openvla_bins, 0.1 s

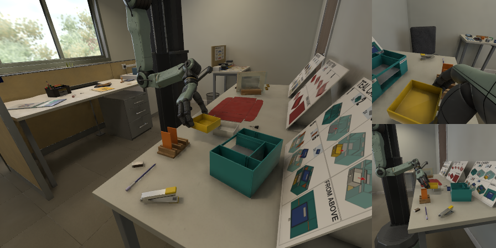R 53 -23 732, 41 91 5, -68 35 -64, 89, tips 20 3 149, 30 111 150, 8 110 150, -13 51 67. Base. Camera 1154, -7 -91 -41

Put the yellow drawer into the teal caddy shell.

130 139 114 128 128 128 165 128 128 128 128 128 128 128 128 128 128 128 128 128 128 128
